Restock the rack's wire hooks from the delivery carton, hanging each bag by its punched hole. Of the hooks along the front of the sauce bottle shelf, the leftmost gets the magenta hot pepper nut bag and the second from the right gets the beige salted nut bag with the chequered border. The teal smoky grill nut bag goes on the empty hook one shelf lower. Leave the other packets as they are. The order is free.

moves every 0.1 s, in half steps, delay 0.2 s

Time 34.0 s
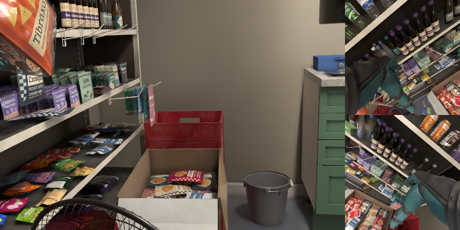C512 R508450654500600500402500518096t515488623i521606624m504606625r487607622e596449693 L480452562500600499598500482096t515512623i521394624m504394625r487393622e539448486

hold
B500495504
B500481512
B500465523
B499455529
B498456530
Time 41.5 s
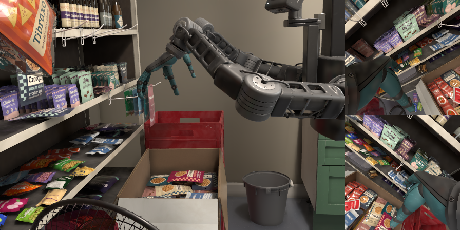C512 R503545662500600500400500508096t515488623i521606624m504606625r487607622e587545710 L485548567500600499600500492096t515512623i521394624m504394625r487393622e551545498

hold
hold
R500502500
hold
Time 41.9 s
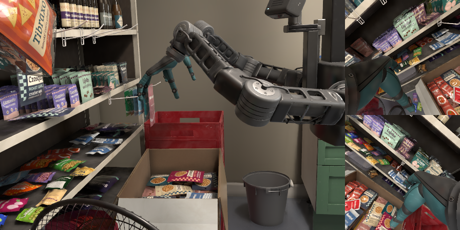C512 R503547662500600500400500508096t515488623i521606624m504606625r487607622e587546710 L485550568500600500600500492096t515512623i521394624m504394625r487393622e551546498

hold
Ri500501500
Rt500495498i500506497m500503498r500501500 L500500500
Rt497487494i500515492m500510494r500506497
Rt500481488i500519488m500514491r500514491
Rt502481486i500519487m500520486r500517488
Rt499488489i500513488m500514489r500517487
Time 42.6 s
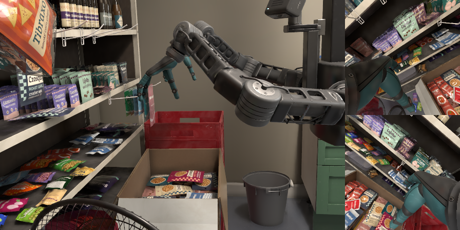C512 R503547662500600500400500508096t514480620i521613621m504612622r487610620e587546710 L485550567500600500600500492096t515512623i521394624m504394625r487393622e551546498

Rt500494493m500510492
Rt500498497i500503496r500506494
hold
R501506502500504500500t500504505i500494505m500495505r500495504 L502500496
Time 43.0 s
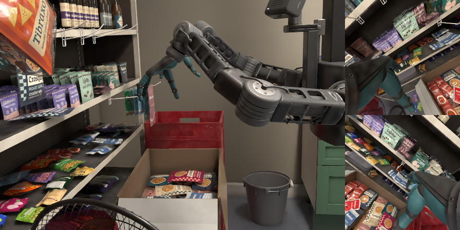C512 R503547662500600500400500508096t514464607i521629608m504630609r487629606e587546710 L485550567500600500600500492096t515512623i521394624m504394625r487393622e551546498

R502522511500514500500i500495504m500495504r500496504 L507498484
R504542519500524500500t500504504i500495504m500494504 L513498474
R504554523500530500500t500504503i500497503m500496503r500497503 L516498468
R504560528500536500500t500502501i500501500m500499500 L518496464
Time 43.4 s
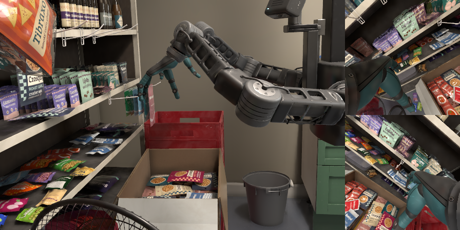C512 R503550663500600500401500515096t515467611i521625611m504626612r487626608e588548712 L485550565500600500600500492096t515512623i521394624m504394625r487393622e552546495

R504564530500538500500t500506503i500496502m500498501 L520494458
R505566532500538500500t500501501i500499501m500499501 L521494456
R504566530500538500500t500503502i500495503m500498501 L521496453
R504564530500538500500t500509505i500493504m500496502 L523496452
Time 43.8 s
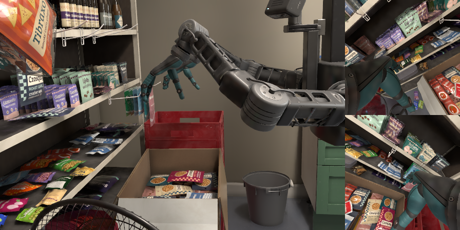C512 R504563670499600500408500540096t515472613i521622613m504623613r487624611e592552714 L489549557500600500600500492096t515512623i521394624m504394625r487393622e555548487

R504564530500538500500t500499499i500501499m500500501 L523496452
R504564530502538499500i500503498m500501500 L523494452
R505564529502538499500 L523494452
R505564529500538500500 L523494452e528498461
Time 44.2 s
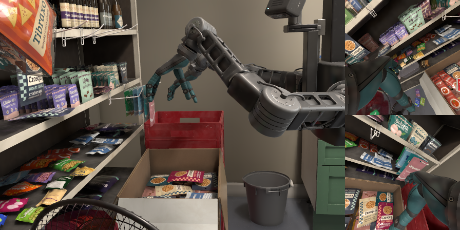C512 R505577676499600500423500564096t515475615i521619615m504621615r487624611e593556715 L494548547500600500600500492096t515512623i521394624m504394625r487393622e560550479

R504564530500538500500 L523496452
R504564530500538500500 L523494452
R504564530500540500500 L522494455
R504564530500538500500 L521494456
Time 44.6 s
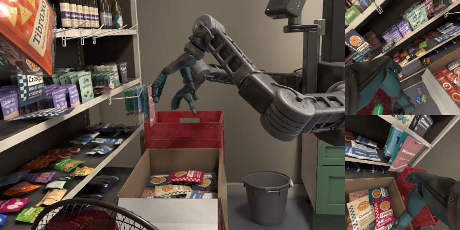C512 R506591683500600500445500583096t515471613i521622613m504622615r487624611e593561715 L499547536500600500600500492096t515512623i521394624m504394625r487393622e566550471

R504566530501538497500 L522496457
R505566529502538499500 L520496458
R504568528500538500500 L519496461
R502578524500538500500 L517496465
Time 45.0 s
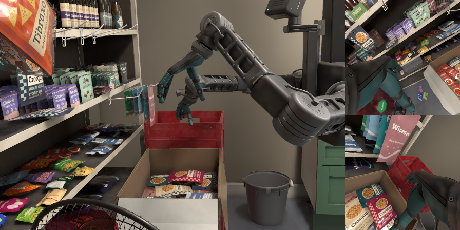C512 R507605689500600500471500596096t515471613i521622613m504622615r487624611e591566713 L504545527500600500600500492096t515512623i521394624m504394625r487393622e572551464

R501592518500534500500 L516496468
R502600511500530500500 L514498469
R500598504500524500500 L514498471
R500590500500520500500 L513496474
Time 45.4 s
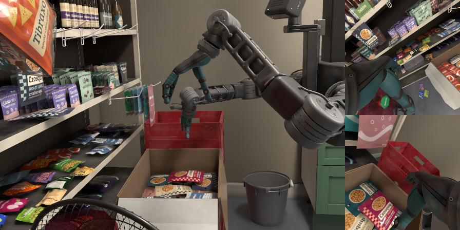C512 R508623694500600500498500600096t515471613i521622613m504622615r487624611e589573710 L508545520500600500600500492096t515512623i521394624m504394625r487393622e577552460

R500578500501516502500 L511496475
R500568500501514502500 L510498478
R500556500500512500500 L511498480
R499544498500508500500 L509498483
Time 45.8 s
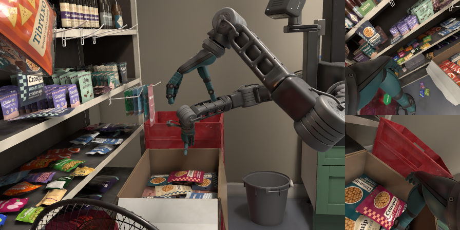C512 R508642694500600500512500599096t515471613i521622613m504622615r487624611e586580706 L510544514500600500600500492096t515512623i521394624m504394625r487393622e581552457

R500522500
R500506500500502500500
hold
hold
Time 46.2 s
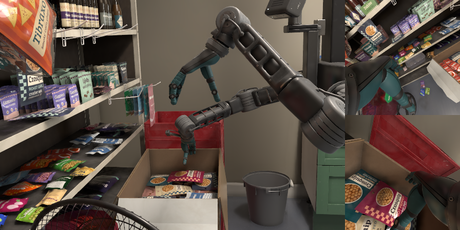C512 R508650694500600500517500598096t515471613i521622613m504622615r487624611e585582704 L512544511500600500600500492096t515512623i521394624m504394625r487393622e582552456

R495522503
R490546506500498500500
R489552504
R489544504
